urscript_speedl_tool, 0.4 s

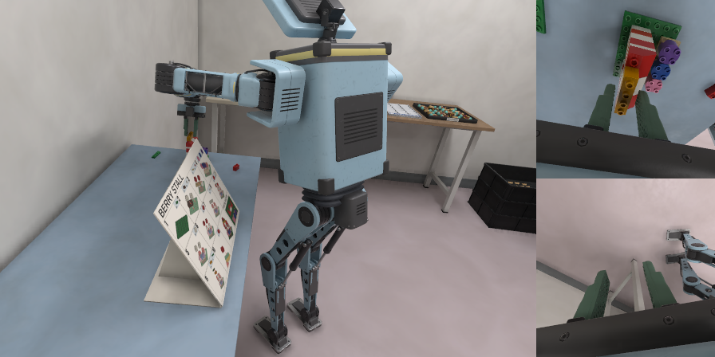R 238 497 1703, -1 100 1, 69 1 -72, 44. L -283 550 1371, -1 96 -27, 100 1 -1, 27. Base. Camera 681, 5 47 88, 100 -9 0

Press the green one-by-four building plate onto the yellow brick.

speedl(in_tool([0.000, 0.000, 0.000, 0.00, 0.00, 0.00]), a=5) # right
rq_move(154) # right
speedl(in_tool([-0.016, -0.064, -0.084, 0.02, 0.08, 0.04]), a=5) # left
rq_move(178) # left
set_base([0.000, 0.000, 0.000])
